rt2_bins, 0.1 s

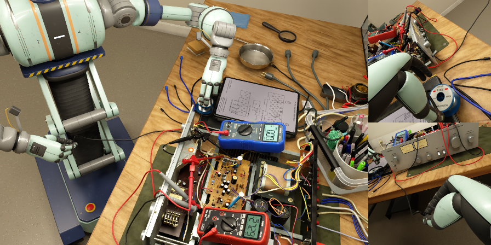R 367 -79 41, -36 67 -65, 90 44 -4, 0, tips 14 37 124, 17 54 125, 6 45 62, -10 44 56. L 402 395 86, 1 1 -100, -72 70 -1, 74, tips 15 -3 124, 24 -91 125, 6 -91 125, -10 -40 66. Camera 1066 -112 879, -55 35 -75, 49 87 5

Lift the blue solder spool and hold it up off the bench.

0 128 128 128 128 128 128 255 128 128 128 128 128 128 128 128 128 128 128 128 128 128 128 128 128 128 59 128 128 128 128 128 128 128 128 128 128 128 128
